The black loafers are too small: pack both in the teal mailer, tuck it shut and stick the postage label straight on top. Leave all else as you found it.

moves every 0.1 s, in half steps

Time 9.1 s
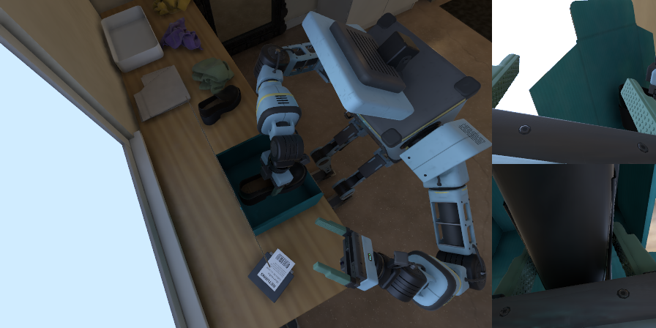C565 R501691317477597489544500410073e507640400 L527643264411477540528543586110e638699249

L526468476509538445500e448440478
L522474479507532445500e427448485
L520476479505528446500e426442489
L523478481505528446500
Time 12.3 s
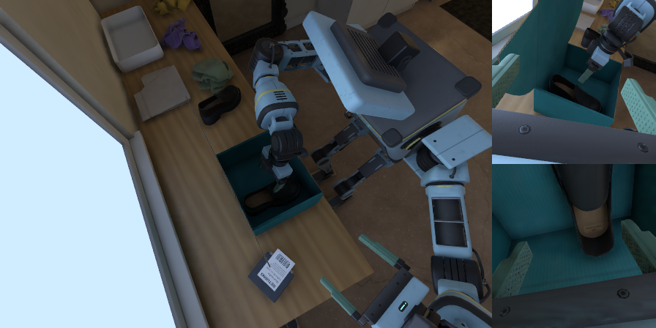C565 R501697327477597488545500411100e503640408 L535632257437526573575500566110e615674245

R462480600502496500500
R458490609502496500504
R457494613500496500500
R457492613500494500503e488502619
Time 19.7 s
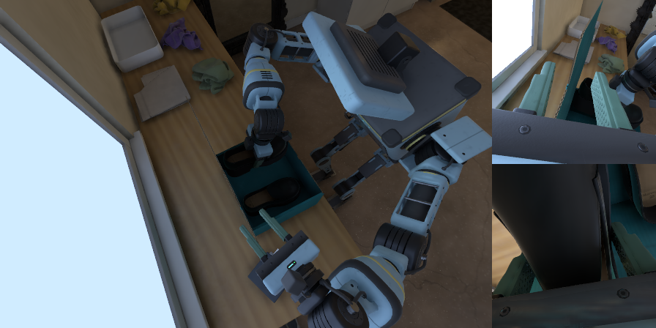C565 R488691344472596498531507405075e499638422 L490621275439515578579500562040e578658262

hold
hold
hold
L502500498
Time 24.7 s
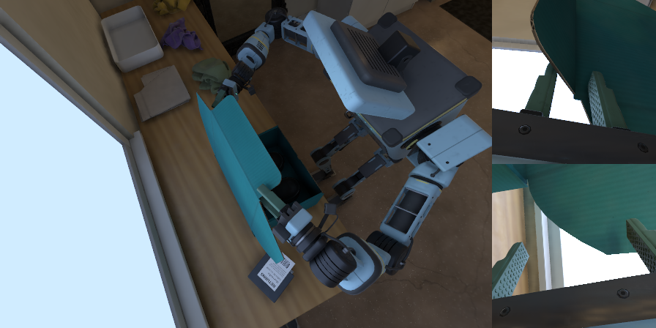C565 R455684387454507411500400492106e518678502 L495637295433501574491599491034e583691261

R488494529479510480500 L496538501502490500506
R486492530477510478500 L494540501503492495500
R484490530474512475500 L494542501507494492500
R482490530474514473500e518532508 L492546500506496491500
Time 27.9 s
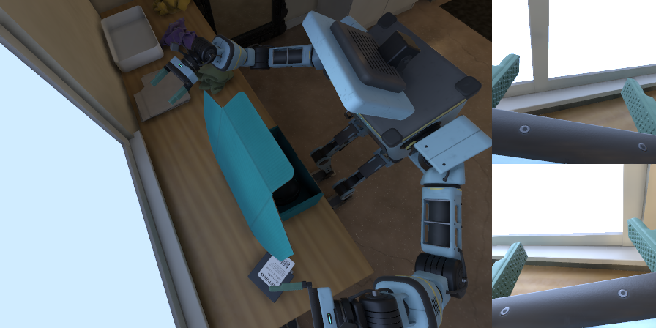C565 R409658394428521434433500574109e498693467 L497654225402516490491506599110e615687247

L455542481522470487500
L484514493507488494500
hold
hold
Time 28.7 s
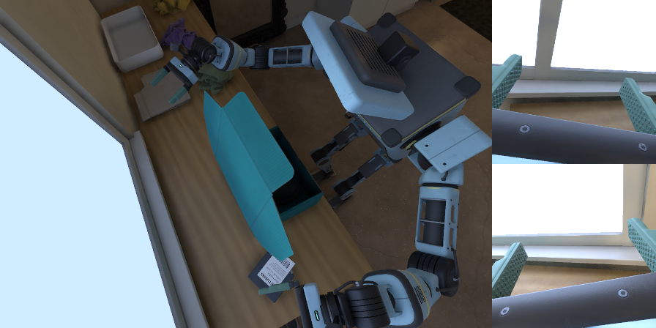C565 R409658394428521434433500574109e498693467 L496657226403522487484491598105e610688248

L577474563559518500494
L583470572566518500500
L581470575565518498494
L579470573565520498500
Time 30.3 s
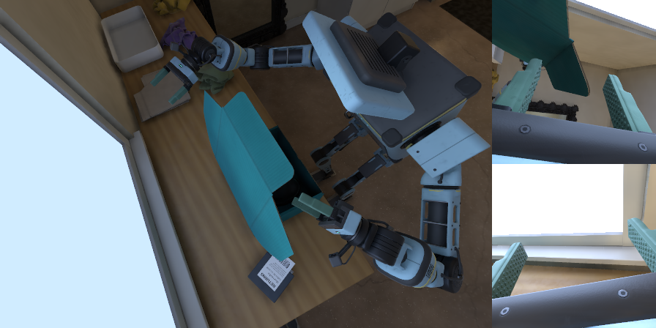C565 R409658394428521434433500574109e498693467 L517639289414483548510402483067e621699249

L500502498500500500500
L487498505496498501500
L469492517489498506500
L456490526482496510497
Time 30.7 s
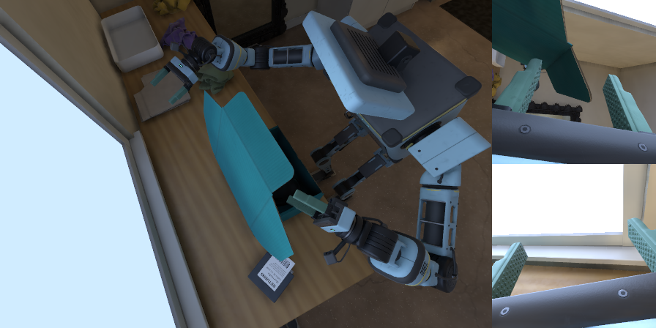C565 R409658394428521434433500574109e498693467 L512638292414483548513402488066e617698250

L452490526478496511500
L459492521476496513496
L468496513472494514500
L477500507466492515497
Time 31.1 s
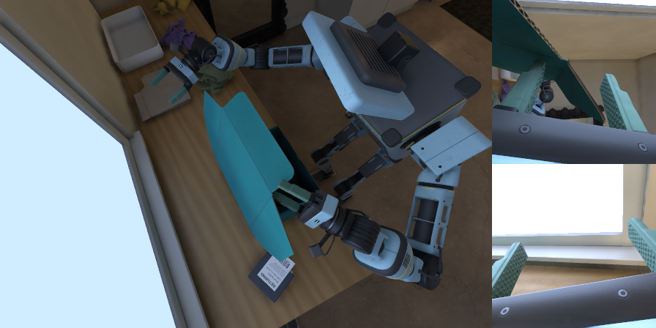C565 R409658394428521434433500574109e498693467 L504637296414484548523403509057e607697252

L482502504461492517500
L484502501457492519500
L486506503457492519500
L487508507455492520496
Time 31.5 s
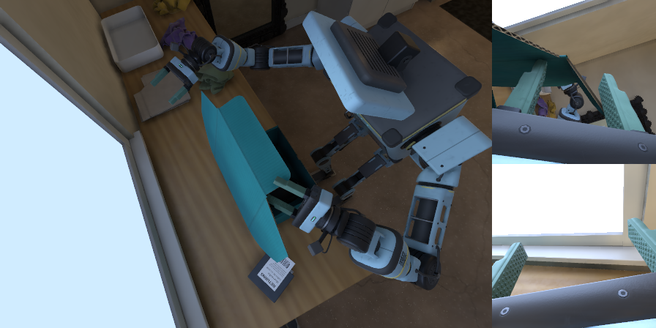C565 R409658394428521434433500574109e498693467 L501638296413487548534415540054e604695252

L487510507453492520500
L487512507454494522500
L489514504454494522500
L486516503455494520500
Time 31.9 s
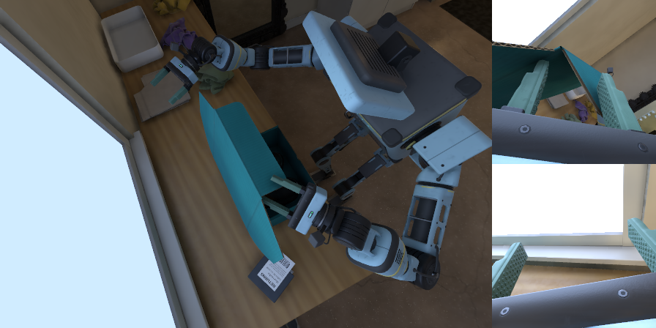C565 R409658394428521434433500574109e498693467 L499640297413490547544440567053e603695252

L485518499459494517500
L483524497464496514500
L481528496471496510500
L480534494479498507490
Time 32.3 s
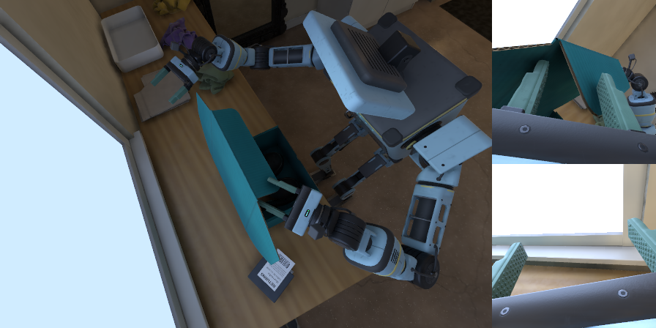C565 R409658394428521434433500574109e498693467 L496643297412491547546463580053e603695252

L482536492484500503491
L486528491490498500500
L492518491
L501506496507500494514
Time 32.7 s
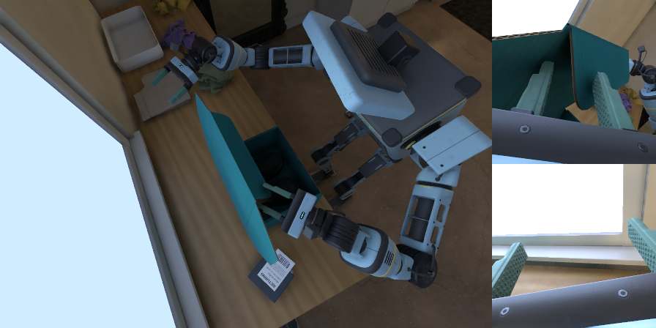C565 R409658394428521434433500574109e498693467 L494647296412492547547468583043e602697253

L513490503524502487500
L522478510539504483514
L527476511545506482500
L526480507547506480500
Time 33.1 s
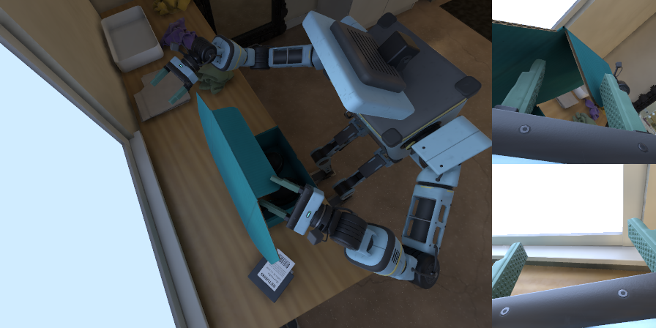C565 R409658394428521434433500574109e498693467 L499643298413489548544440567060e604697252

L525482503547506480500e513500495
L525486503549508479505e517502494
L525490501549508479500e518504496
L528492496545508482503
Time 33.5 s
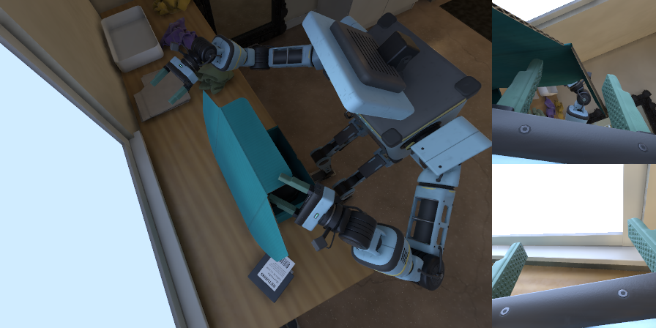C565 R409658394428521434433500574109e498693467 L504640298413485548535415538068e607697251

L535494491539508483500
L543502481528506488500
L552508466515502493500
L556514447501496496506
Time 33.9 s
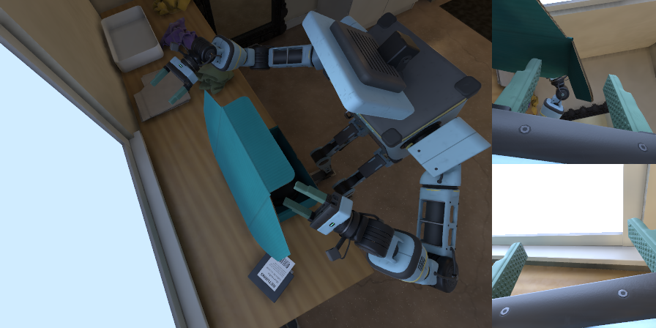C565 R409658394428521434433500574109e498693467 L514641292413484547529407521074e617699250

L551518430487492499500
R504498501498500502500 L541520416478488501505
R509498504497500507500 L535522407472486504500
R514498507496500509500 L533522403468484505506
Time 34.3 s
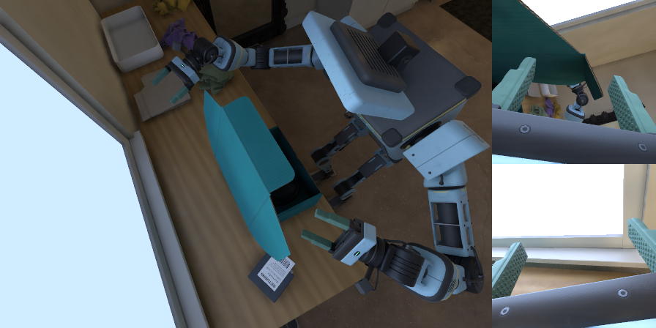C565 R410657394427518434433499574109e499694468 L523645276410489542527411537079e633698249

R518496508496500509500 L530522402466482503500
R518494508496500509500 L524522403464480504505
R518496506496500509500 L517520408464480504500e519506504
R516498507496500509500 L499518418460478504505
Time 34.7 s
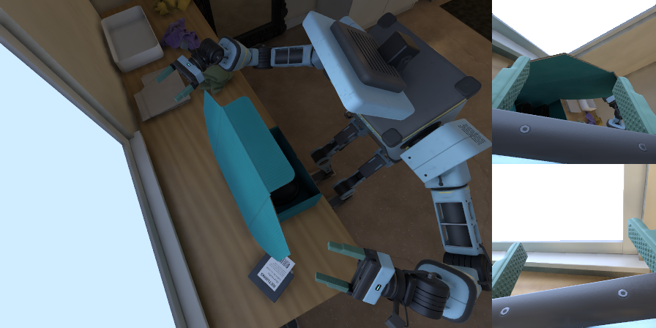C565 R414657396426511433433497574109e502697472 L529650254405496530523425562090e641699249

R516496509494500511500 L477516431452474506500
R518496508494500511500 L459512441446470505505
R518496508496500509500 L450510449444468506500
R518496508496500509500 L445508452442468506505
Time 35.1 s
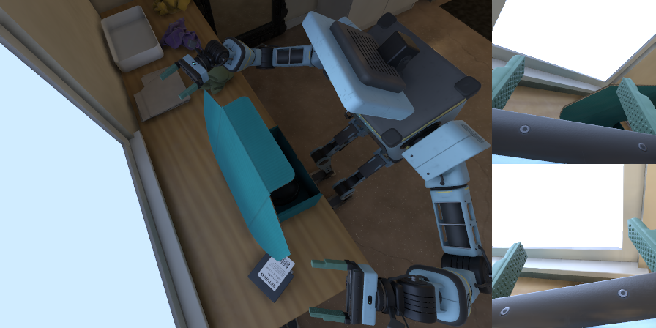C565 R419655398425502433433494574109e505701475 L520653240400501507506461592105e638696248

R518496506494500509500 L443506455442468506500
R518496506494500509500 L443504455442468508505
R518496506496500511500 L444504457442468508500
R513496505498500509500 L456504466456474505500
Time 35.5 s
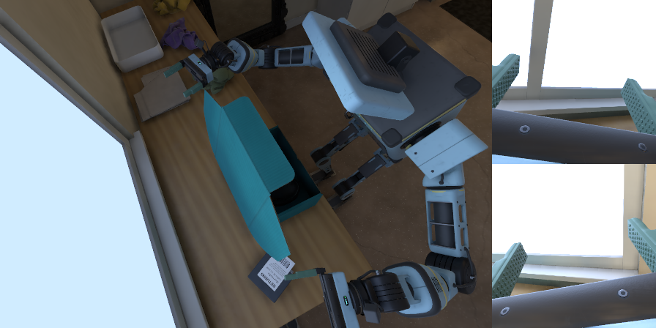C565 R423654400426494433434492575109e508704478 L508654230401494485485503599110e628698248

R507498503 L479502486478488503500
R502498502
L502498500
hold
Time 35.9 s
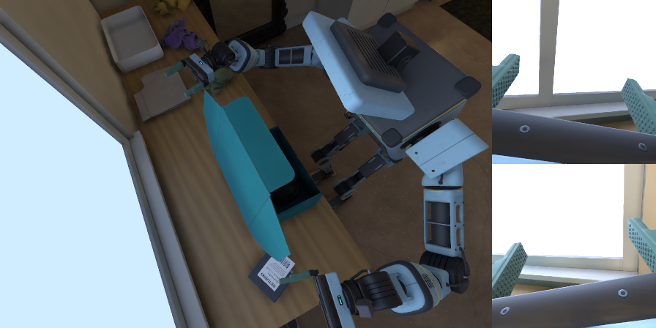C565 R423654400426493433434492575109e508704479 L506654229402493482482508598110e625699249

R505502495 L491502508
R515504483500502500500 L481504525
R524506480 L481506535500502500500
R532510487500502500500 L495510534500502500500
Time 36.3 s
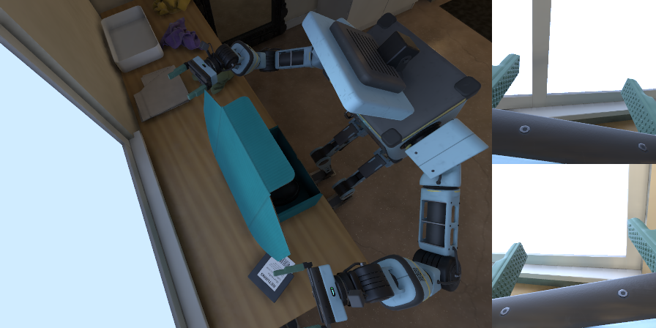C565 R426655397425493434435492575109e509707477 L503655233402493483482508598110e621701250

R541510500 L513512534
R546512507 L529514533
R551516510 L540516532
R553518509 L540518534
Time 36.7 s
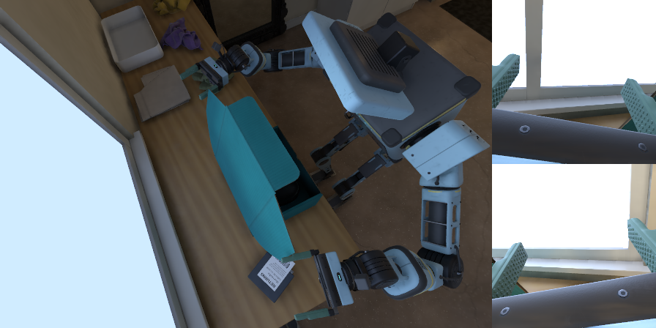C565 R437658399424493435435492576108e514711481 L510659241402493483482508598109e626706252

R555516499500498498500 L535516540502502498500
R558512484501498496500e514510509 L527514551503504495500
R554506466506494491503e496496499 L511508561504508491500
R541504452509488486500e477480487 L491504561505512483500
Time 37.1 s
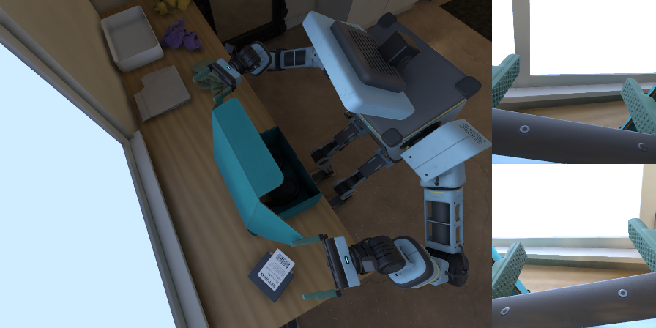C565 R449660396427498432432493573109e517713483 L515661252401498487487506599109e631708253

R526498439511482483500 L471500557504518479500
R512496432513474483500 L456498552504526479500
R502494430515464483500 L446496546504534479500
R494496432515454485500 L440496537504544479500
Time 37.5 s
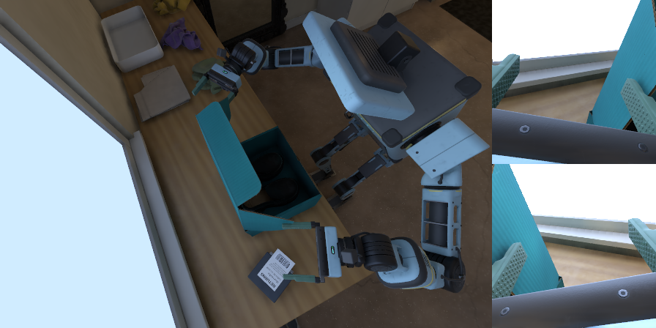C565 R451659383441512420420495559110e508705478 L507660262401512505506504600110e622700249

R488496435512448487500 L439498531502550481500
R487496437510444488500 L443498530501556485500
R492496442509442492500 L447498532499558488500
R499496447507440496500 L457496530498558492500
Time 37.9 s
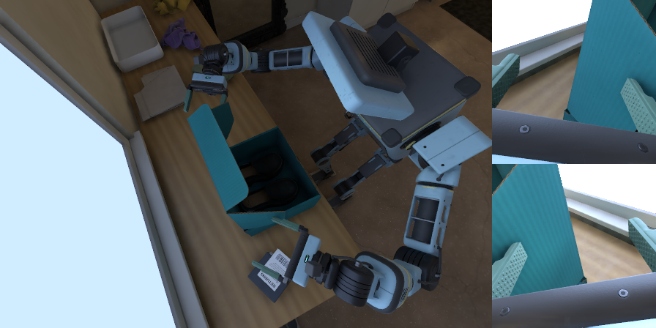C565 R449658369484524404401500516110e499697465 L494659270416523549551500586110e604693251

R506498452506440499500 L466498532497558495500
R509500455504444499500 L470498531497556497500
R508500461502450500500 L474498530497550497500
R508500470502458502500 L481500527498540498500
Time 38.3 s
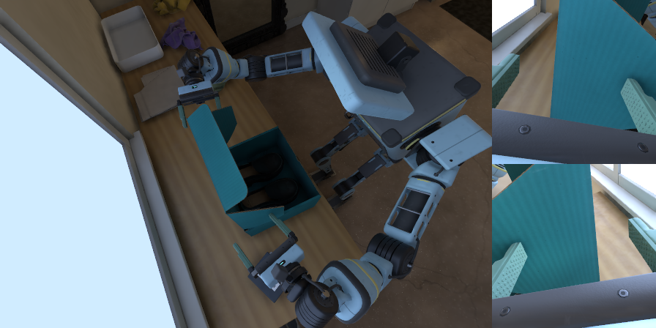C565 R450658360524526407403500475110e492688446 L488658276444526578581500559110e583683259

R509500476502468502500 L484500522498532498500
R509500476502470500500 L486500519498530498500
R506500482502476500500 L489500517498522498500
R502500491 L494502509500510498500
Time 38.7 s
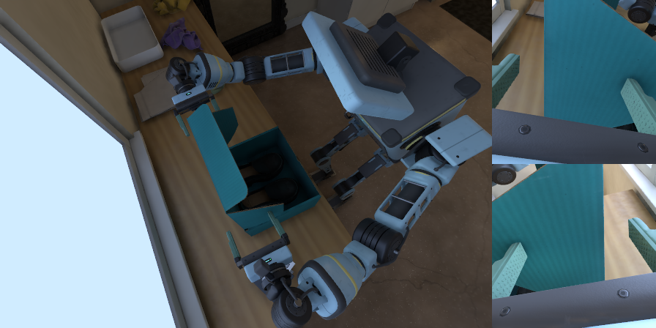C565 R452658355543527414411500455110e491677433 L486658280461527588591500540110e571671267

hold
hold
hold
R510500481502502502500 L488500521496500499500
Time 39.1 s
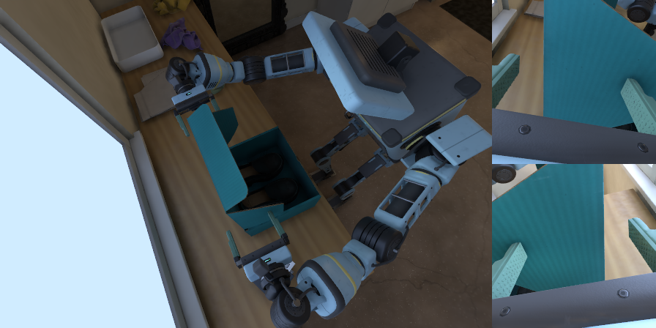C565 R452658355542528414410500456110e491677433 L486658281461527588591500540110e570670268

R524500466505504505490 L481500545492502500490
R535504474504506511500 L494502550489500504500
R543508491503506516483 L515506544486498509478
R551510508500504520500 L538510533484496514500
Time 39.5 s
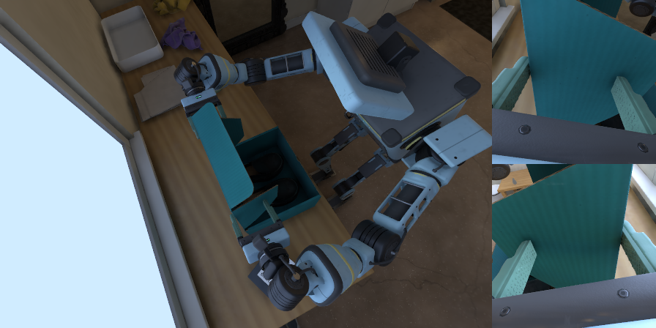C565 R461659351537534413409492459088e491682436 L487659291460534585592508540087e572675267

R557514517497504525497e510554549 L551514530484498520500
R558522522492502530500e516562554 L557522529483498526497
R558526524487500535497e520562557 L557526529482500532495
R558534524485500536500 L557534529483500536500e563574480
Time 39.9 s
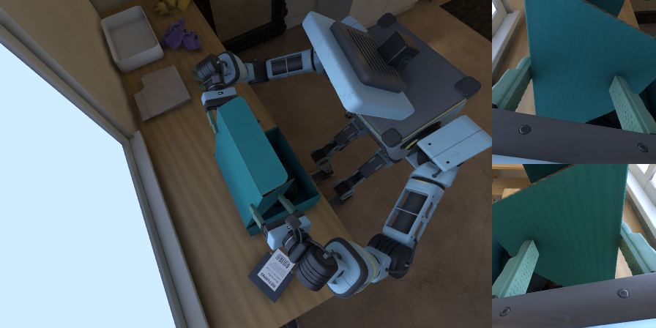C565 R473664356526535410413467462082e494694448 L499664296451536580587532538082e585690259

R556536525486500538500 L557536527484500538500
R552542522484500538500 L552542524484502538500
R549546520484498538500 L548546523484502538500
R545550517483498536500 L543550521484502538500
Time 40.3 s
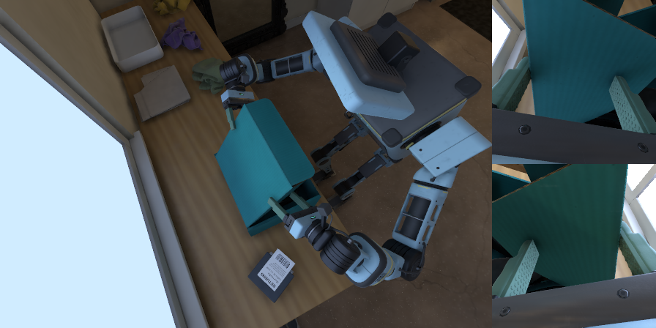C565 R485673362517530406427440467082e502707460 L511673301442530576573560533082e600704257

R540554516484500538500 L541552520484502538500
R538558514484500538500 L537556519484500538500
R533556513483498536500 L532556518483500536500
R522536510490498522500 L521536512488500523500
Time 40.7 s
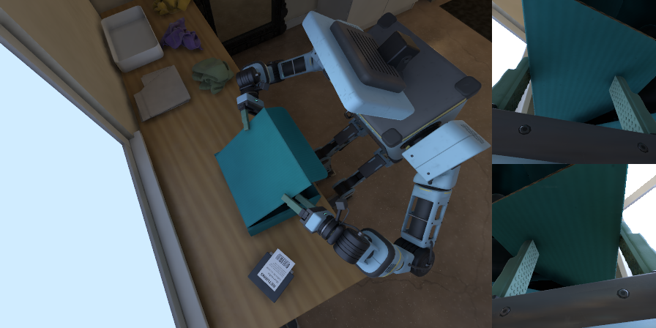C565 R492685365510522403447419476082e514720470 L518685305434522572553581524082e615717260

hold
L500502502
R500500498
R500500500500500500508 L500502500500502498508
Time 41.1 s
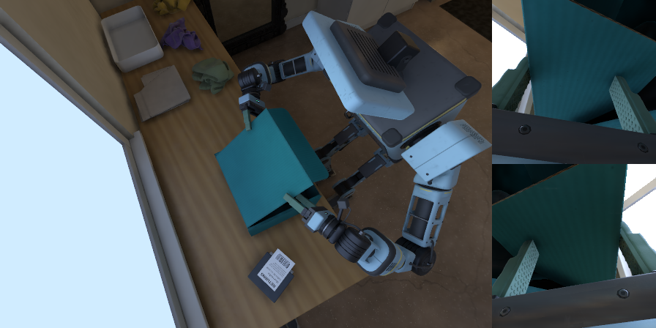C565 R493685365510522403448418476082e516721471 L519685305434522572552582523083e617719261

R503500505514488499500 L507500496491514488500
R507496515530474498509 L517496492481526477515
R509492523536468496500 L523492491478532472500
R511490524533468493503 L525492493483530469503
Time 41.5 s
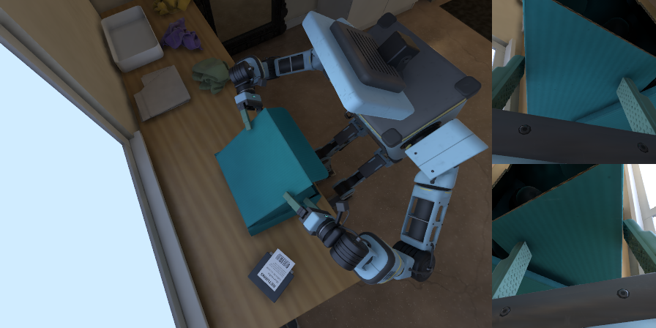C565 R494684369528541413453427450102e508712469 L523685304454541579568574501103e610710256

R519484523529474484500 L531486500493524465500
R525480519527482472500 L532480506502518461500
R530476516523490462500 L533474509512510459500
R533472513519494455505 L534472515519506455504
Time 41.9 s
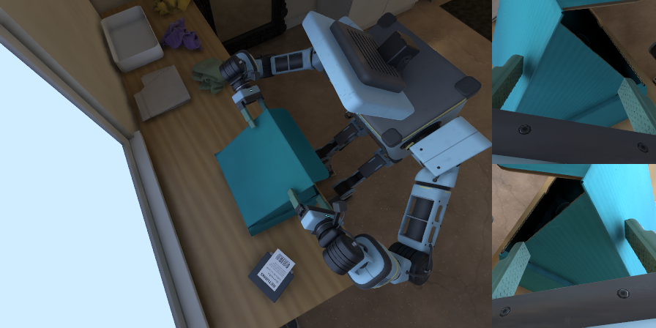C565 R500680373548547426446449432107e502704465 L529680305477547585586551495107e603701255

R533472511519498453500 L532472518523502454500
R533470509518502451500 L528472518523498454500
R528472506517506454500 L524472517523494456500
R526476505515510456500 L522474516524490458500
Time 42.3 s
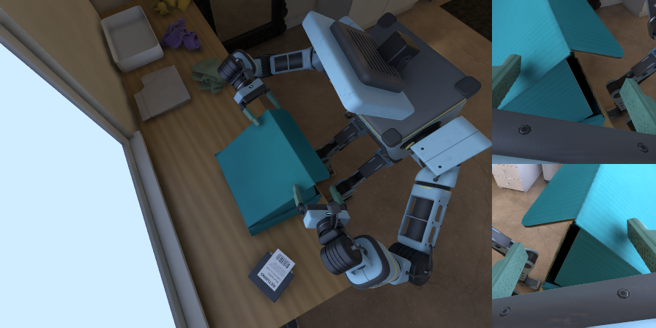C565 R506673375562537431432481429107e501703464 L535674309490537592598519503107e602700254

R524482499513518463500 L516482519521482465500
R523488491508526470497 L509490523515476474497
R519496486503532485500 L503498524508468488500
R515506485500538498494 L499506523502462500494
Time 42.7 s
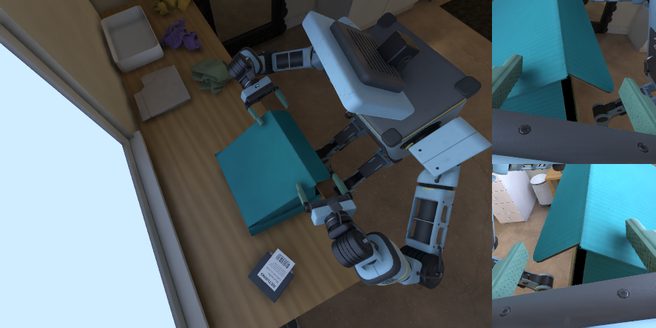C565 R511672373552531421417498444099e504704470 L537672313475531592597502525099e610701252

R511514485496534509500 L498514519496466509500
R506520489494526518492 L497518515491474516492
R501522494491516526500 L495522507487486523500
R499524496490506531494 L496526501483494528494
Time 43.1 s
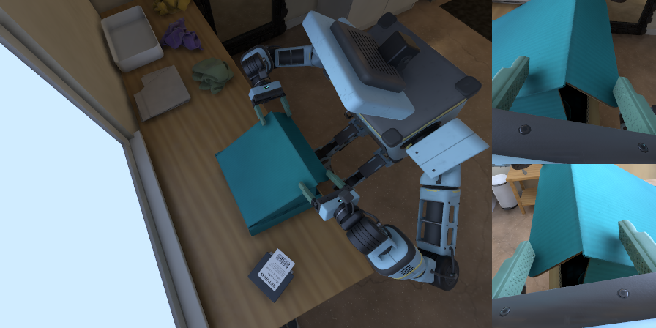C565 R512676371533532411410482460085e508704479 L536676316456532584590518540086e620702251

R495526497489502533500 L496526499484498532500
R496526499489500535496 L496526499484500532496
R496526499487500535500 L496526499482500532500
R496526499487500533496 L496526499484500532495
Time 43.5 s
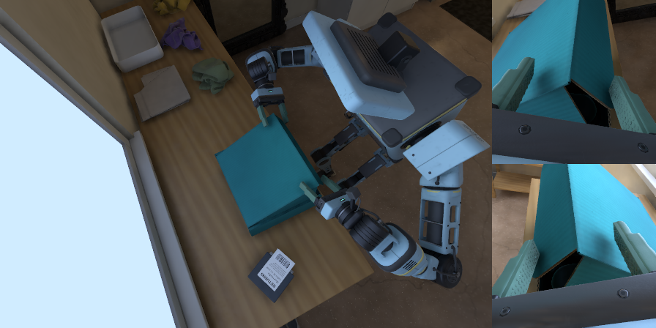C565 R512681370526531408417459463081e512708482 L535681316449531580583541537081e625706252

R496526499487500533500 L496526499484500532500
R495526497487500533494 L495524497485500534495
R493524497485500534500 L493522497485502534500
R493524497486500532500 L494522499486502532500
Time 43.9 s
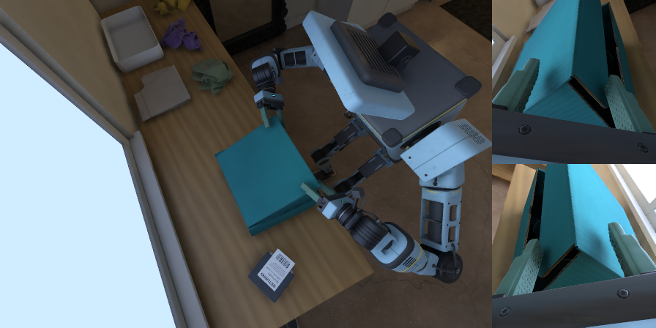C565 R511686370518526405430435469071e518713485 L535686315442526577570564531071e630712255

R496516499492500520500 L496514499492500520500
R498506498
hold
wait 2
L500502500
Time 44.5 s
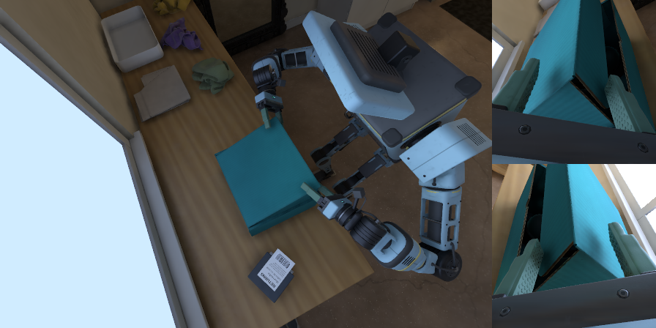C565 R511688370516524404436428471071e520715485 L534688315439524576564571529071e631714256

L498502500
hold
hold
R504514501503500493493 L505514503503500493493
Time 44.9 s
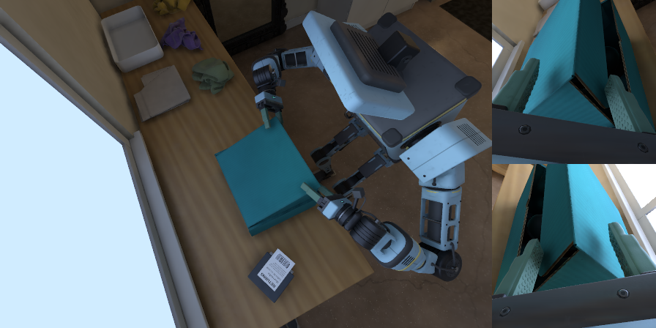C565 R511688370516524404436429471071e520715485 L534688315440524576564571529071e631714256

R511526504507500484483 L509526506507500484483
R513530505509500476500 L512530508509498476500
R513526505512500471500 L514526507512498471500
R511520506514500468500 L511520506514500468500
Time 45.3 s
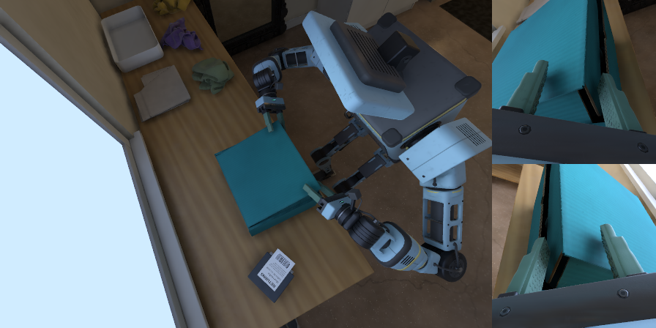C565 R513694371521528406424445466055e521715487 L537694317444528578576555535055e634714256

R509514504515500466504 L511514504515500466505
R509510504517500466500 L509510504515500466500
R509508504517500466504 L509508504515500466503
R509508504515500466500 L509508502515500464500
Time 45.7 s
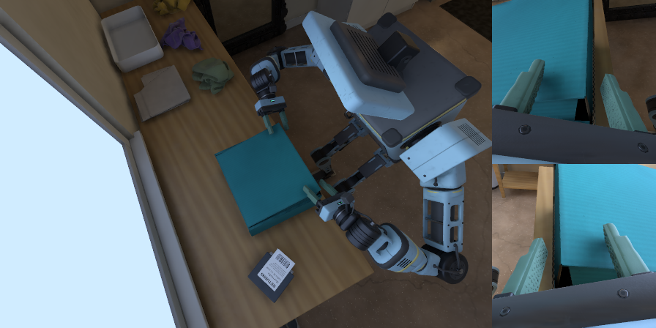C565 R515696372529533410413471461061e519713487 L539696318452532582587529539061e633711255

R507510503515500466500 L509508502515500464500
R507512503517500466500 L507510503513500465500
R507512503517500466503 L504512501513500465503
R502512502518500468500 L502514502513500465500
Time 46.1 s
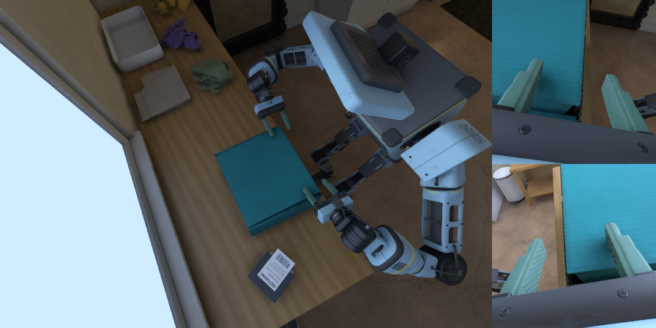C565 R517699372538535415409499459064e518712486 L540699318462536585591500541064e630710254

R502514502518500468500 L502512502513500467500
R502512502516500470500 L502512502512500469500
R504510501513500475500 L502510502509500474500
R502508502510500481500 L502506500506500480500
